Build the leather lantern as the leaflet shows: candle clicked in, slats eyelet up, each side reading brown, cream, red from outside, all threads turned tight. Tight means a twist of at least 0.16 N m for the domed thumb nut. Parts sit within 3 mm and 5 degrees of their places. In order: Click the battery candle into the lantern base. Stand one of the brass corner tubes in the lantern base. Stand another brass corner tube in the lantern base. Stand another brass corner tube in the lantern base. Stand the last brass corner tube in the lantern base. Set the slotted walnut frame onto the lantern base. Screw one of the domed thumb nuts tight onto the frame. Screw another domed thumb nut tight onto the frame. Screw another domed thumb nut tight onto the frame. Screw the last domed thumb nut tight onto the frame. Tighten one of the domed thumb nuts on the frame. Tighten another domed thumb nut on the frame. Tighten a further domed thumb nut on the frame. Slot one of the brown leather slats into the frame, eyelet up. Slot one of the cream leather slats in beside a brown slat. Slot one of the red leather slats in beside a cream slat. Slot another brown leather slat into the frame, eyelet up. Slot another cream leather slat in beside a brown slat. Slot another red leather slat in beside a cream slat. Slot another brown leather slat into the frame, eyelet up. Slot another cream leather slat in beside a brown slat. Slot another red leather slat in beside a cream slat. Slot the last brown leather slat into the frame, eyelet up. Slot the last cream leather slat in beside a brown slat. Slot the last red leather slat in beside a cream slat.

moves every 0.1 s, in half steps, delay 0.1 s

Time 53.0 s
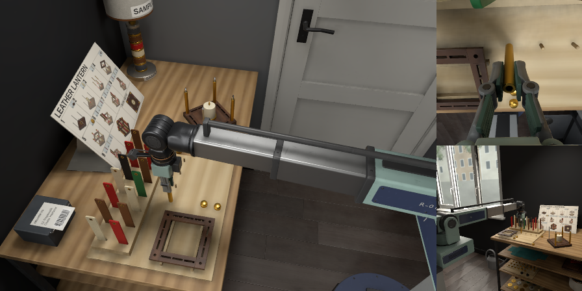C547 R465700397500600500518500598013e489643390

R523406576
R530416597
R535430613
R539442623
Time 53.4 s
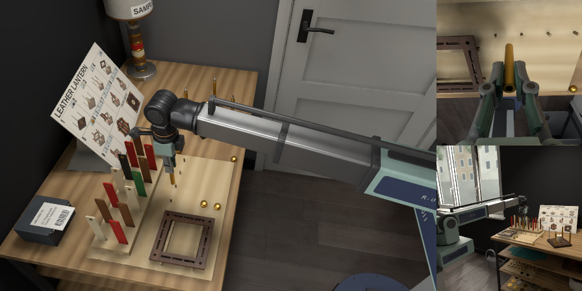C547 R469684409499600500518500598013e493628402

R541448626
R540452629
R540452629
R540454629
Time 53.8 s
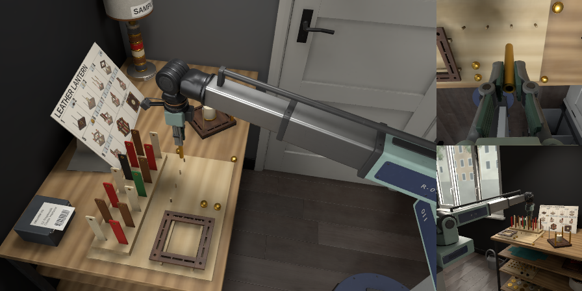C547 R474677426499600500518500598013e497622416

R540456629
R540454629
R540454629
R540456629
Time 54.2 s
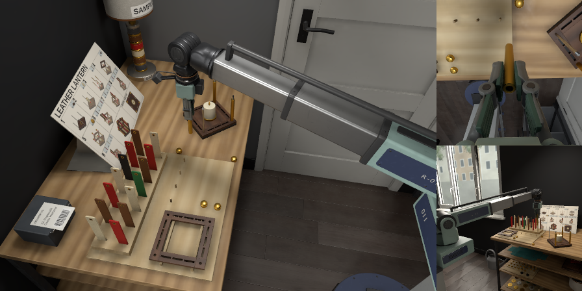C547 R481669447499600500518500598013e503616434

R539462627
R537472619
R527498590
R516522554
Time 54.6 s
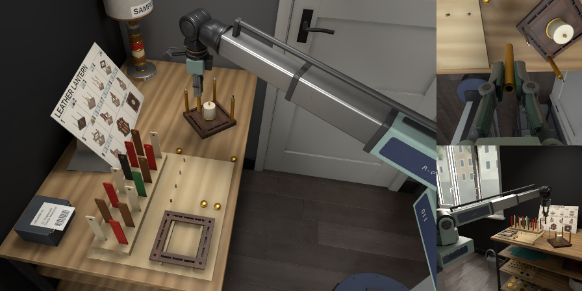C547 R487663467499600500518500598013e508610453

R507528522
hold
R501506502
hold
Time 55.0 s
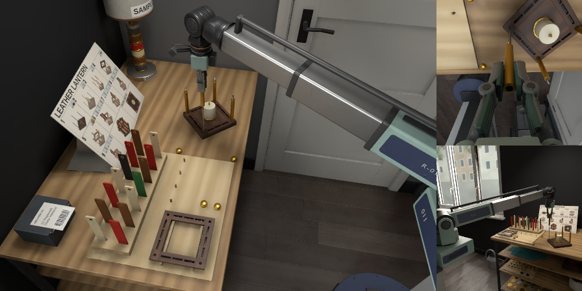C547 R489666474500600500518500598013e509612459

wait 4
R499500498
hold
hold
R500502500
R498504501
R498512501
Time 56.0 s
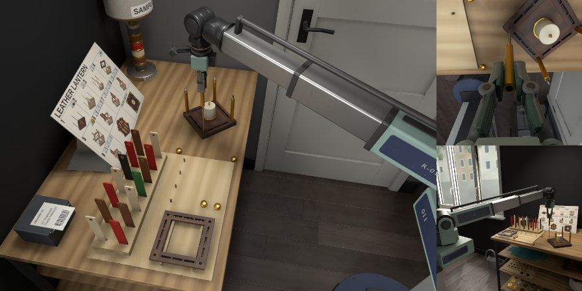C547 R489666474500600500518500598013e509613459

R500518500
R504518500500500504500
R511516498503500508500
R511516498
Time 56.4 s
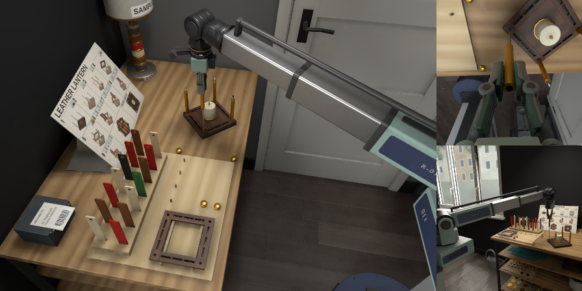C547 R489668474499600500518500598013e509615459

R506518498
R503514501
hold
hold
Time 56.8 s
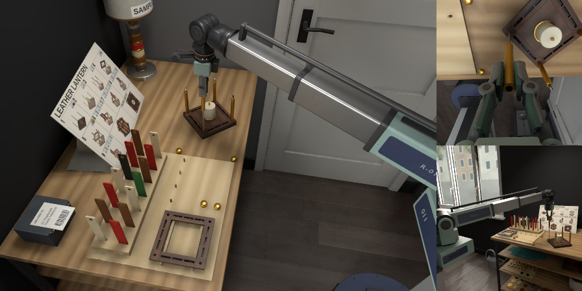C547 R490671474496600501518499598013e512617458

R500500500
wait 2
R496512500500500496500
R492524503497500492500
R491542501
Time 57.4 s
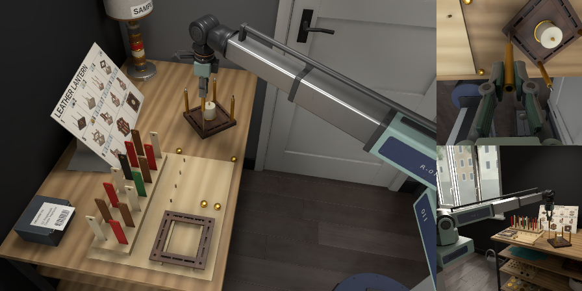C547 R490672474496600501518500598013e512618458

R494558502
R497582499
R500602500
R500606500
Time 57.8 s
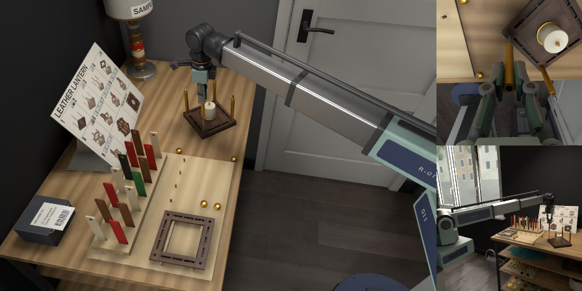C547 R489680474500600500518500598013e509625459

R500598500
R500576500
R500554500
R500532500
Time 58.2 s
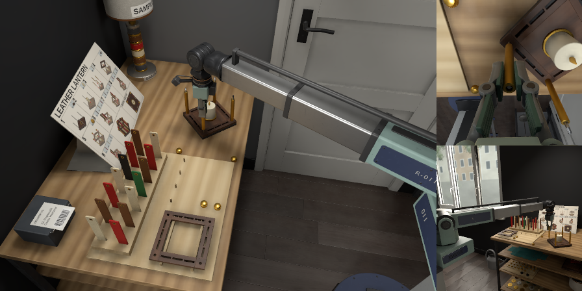C547 R489697474499600500518500598013e509641459

R500516500
hold
hold
R500504500500500500517
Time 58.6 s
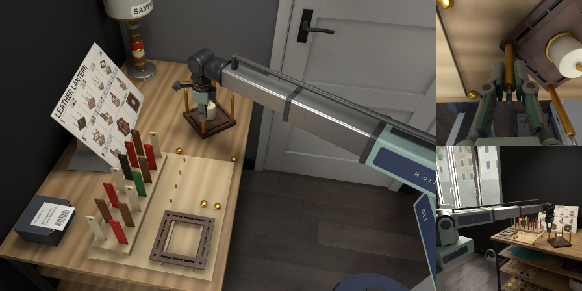C547 R489700474499600500518500598013e509643459

hold
hold
hold
hold
hold
